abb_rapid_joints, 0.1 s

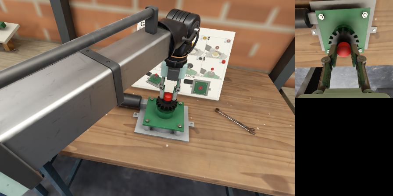R joints -2 94 133 133 0 -94 -29, 775 31 139, 0 0 -100, 52 -86 0, 29. Torso joints 682. Base. Camera 384 -172 512, 59 44 -68, 64 -76 6
MoveAbsJ [-2.5,94.4,133.3,133.3,-0.1,-94.3,-28.5], vmax, fine, tool0;
g_MoveTo 29.0;
Set_torso [681.8];
Set_base [0.0,0.0,0.0];

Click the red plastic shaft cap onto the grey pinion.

MoveAbsJ [-2.5,94.4,133.4,133.4,-0.1,-94.3,-28.5], vmax, fine, tool0;
g_MoveTo 0.0;
